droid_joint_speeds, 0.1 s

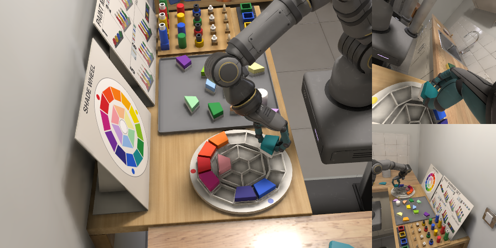R joints -21 21 10 93 28 87 -126, 329 248 92, 0 -1 -100, -87 49 0, 26, tips 12 19 104, 18 57 106, 3 58 105. Torso joints 539. Base. Camera 468 880 865, 5 -67 -74, -100 2 -8

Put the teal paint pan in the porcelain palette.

[-0.19, 0.18, 0.03, -0.17, 0.02, -0.12, 0.17, 0.86, 0.000, -0.012, 0.001, -0.004, 0.010, 0.000, 0.000, 0.011, 0.001, 0.000, 0.000, 0.000, 0.00]
